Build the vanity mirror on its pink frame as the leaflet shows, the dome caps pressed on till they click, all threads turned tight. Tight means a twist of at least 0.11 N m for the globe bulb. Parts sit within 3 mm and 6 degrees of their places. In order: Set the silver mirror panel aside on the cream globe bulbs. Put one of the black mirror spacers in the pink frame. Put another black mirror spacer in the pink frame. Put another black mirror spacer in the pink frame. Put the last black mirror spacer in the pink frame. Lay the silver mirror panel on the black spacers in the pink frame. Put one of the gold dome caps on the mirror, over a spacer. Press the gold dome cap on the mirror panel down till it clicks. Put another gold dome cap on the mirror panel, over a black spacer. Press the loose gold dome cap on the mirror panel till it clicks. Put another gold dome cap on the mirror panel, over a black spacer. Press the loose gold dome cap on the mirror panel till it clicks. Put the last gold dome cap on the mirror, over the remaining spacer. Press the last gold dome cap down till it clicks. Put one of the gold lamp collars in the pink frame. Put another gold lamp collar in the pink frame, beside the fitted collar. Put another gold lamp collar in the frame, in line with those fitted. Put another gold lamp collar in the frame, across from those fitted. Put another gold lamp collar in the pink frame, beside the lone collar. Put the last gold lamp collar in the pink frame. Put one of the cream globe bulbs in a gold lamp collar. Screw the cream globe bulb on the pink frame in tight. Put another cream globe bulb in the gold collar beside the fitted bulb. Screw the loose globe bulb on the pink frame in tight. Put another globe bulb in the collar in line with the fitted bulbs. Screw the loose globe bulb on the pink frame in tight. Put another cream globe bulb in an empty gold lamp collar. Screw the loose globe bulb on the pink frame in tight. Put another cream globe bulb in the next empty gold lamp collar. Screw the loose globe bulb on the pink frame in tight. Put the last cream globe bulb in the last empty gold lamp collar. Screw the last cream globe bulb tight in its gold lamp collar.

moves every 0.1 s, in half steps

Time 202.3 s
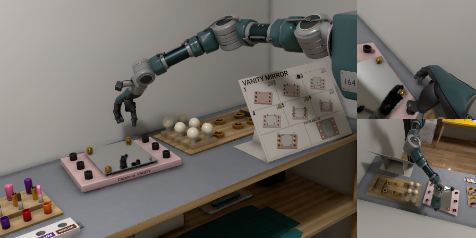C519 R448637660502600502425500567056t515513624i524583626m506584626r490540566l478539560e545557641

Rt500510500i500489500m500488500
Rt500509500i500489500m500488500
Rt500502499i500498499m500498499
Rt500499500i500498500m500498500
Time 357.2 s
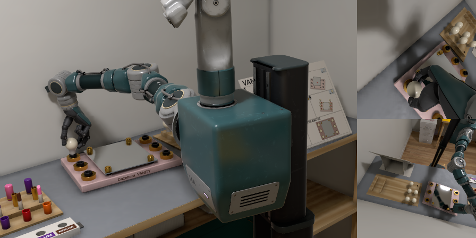C519 R401644633469591471565542563040t515518624i524573626m506573626r490542556l478541551e475582593

R502498500500476500500t500498500i500503500m500502500
R500498500500448500500t500492500i500508500m500509499r500500503l500500502
R498498502500416502500t500492500i500509500m500510499r500499504l500499503
R496498502500392502500t500494500r500497505l501498506
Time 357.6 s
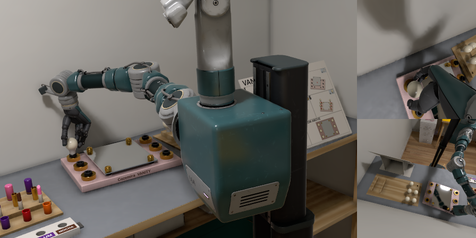C519 R401644633481590462540543581053t515512624i524580626m506581625r490542559l478541553e476581594

R494498499500384500500m500503500r500499506
R492498495500382500500l500500503
R492498495500382500500r500501503l500500502
R495498493500380500500r500500502l500500502
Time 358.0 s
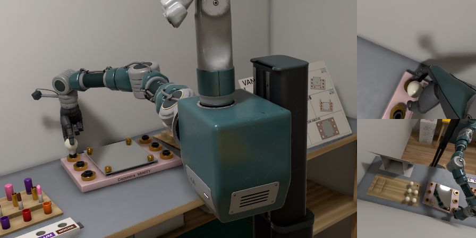C519 R400644633520590461461544581059t515510624i524583626m506584625r490541565l478540558e476581594

R497498492500380500500
R499498492500382502500r500500501
R499498490500382502500
R501498490500382502500l500499501
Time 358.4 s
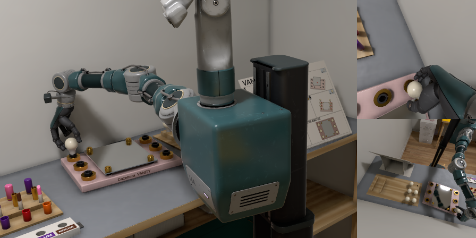C519 R400643633542590488414544526059t515510624i524583626m506584625r490540566l478540559e473583592

R501498488500382500500
R505498488502382500500
R507500487500380500500
R511498489500380500500
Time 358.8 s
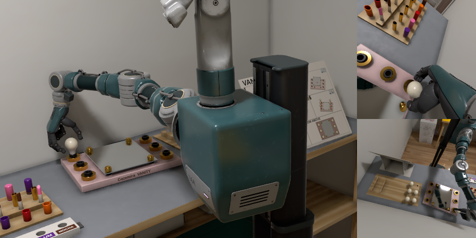C519 R400643632538590523423544454059t515510624i524583626m506584625r490540566l478539560e467586590

R509500489500380500500
R511498493500382500500
R513498493500382500500
R513498493500390500500e488498497
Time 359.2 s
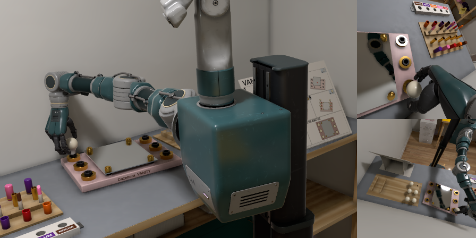C519 R400643632509590543482544412059t515510624i524583626m506584625r490540566l478539560e463588588

R514498497500406500500
R510496497500434500500
R506500497500468500500
R504500496
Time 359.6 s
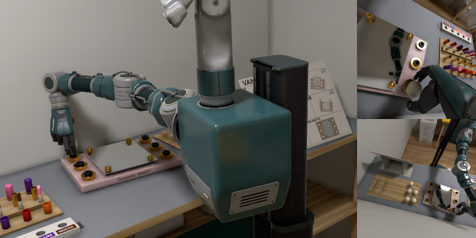C519 R401643632493590544517544412059t515510624i524583626m506584625r490540566l478539560e464587588

hold
R504498496500500500500
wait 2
Rt500503500i500498500m500497500
Rt500505500i500496500m500495500
Rm500495500
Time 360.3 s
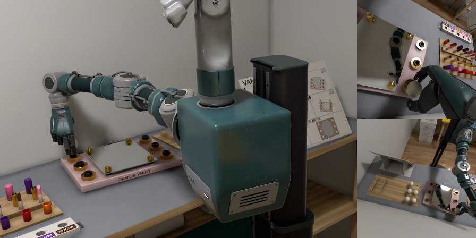C519 R401643632493590544517544412054t515512624i524581626m506581625r490540566l478539560e464587588

Rt500505500i500495500m500495500
Rt500504500i500494500m500495500
Rt500504500i500494500m500495500
Rt500504500i500493500m500495500
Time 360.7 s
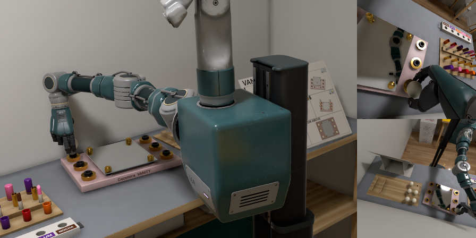C519 R401643632493590544517544412044t515517624i524576626m506576625r490540566l478539560e464587588

Rt500504500i500493500m500495500
Rt500504500i500498500m500495500
Rt500501500i499496499m500499500
Rt501510498i499492498m500496498r500500499l501501498
Rt502519496i499488497m500492497r500500497
R504498496500504500500t502524494i498485496m500488496l501500497
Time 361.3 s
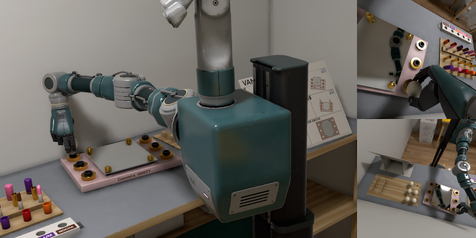C519 R400644632493590544517544412036t515521624i524572626m506571625r490540565l479539559e464587588

R504498496500522500500r500500497l501500497
R502498496500546500500t502524493i498484496m500488496r500500497
R498498498502578502500r500500497l500500498
R496498498502604502500r500500497l500500498
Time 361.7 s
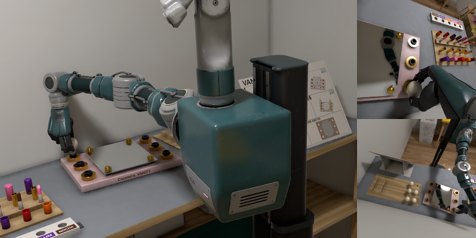C519 R400644632506590544490544411034t514521624i525571626m507571625r490540561l479539555e463588588

R496498500500616500500
R498498502500618500500t504524494m499488496r500501497l500501498
R498498502500618500500
R500496504502618500500
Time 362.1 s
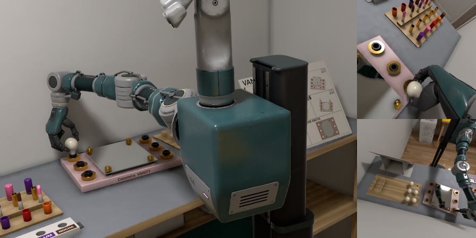C519 R400644633536590526428545447034t514521624i525570626m506570625r491541558l479540553e465587589

R501496506502620500500r499501498l500501498
R504498504502620502500
R506496505502620502500
R508496505500618500500t505525493r500502499l500501499
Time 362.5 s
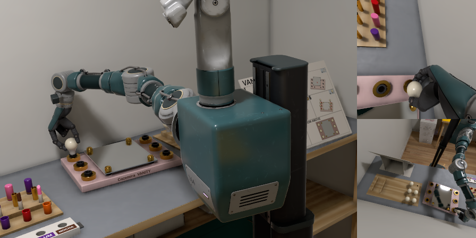C519 R400644633543590492412544518034t514521624i525570626m506570625r490542556l478541551e472584592

R508498505500618500500
R510498503500618500500
R510498501500620500500
R510498499500620500500
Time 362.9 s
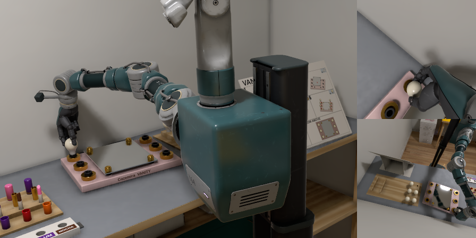C519 R401644633523590463453544577034t515521624i525570626m506570625r490543555l478542551e476581594

R510498497502620500500e500506502
R510498497500620500500e496512500
R511498495500620500500
R511498495500616500500
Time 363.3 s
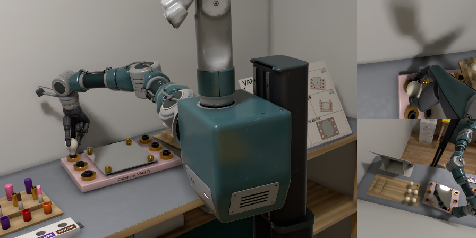C519 R401644633492590458516543589034t515521624i525570626m506570625r490543555l478542551e477581594

R509498493500602500500
R507498493500582500500
R505498494500550500500
hold
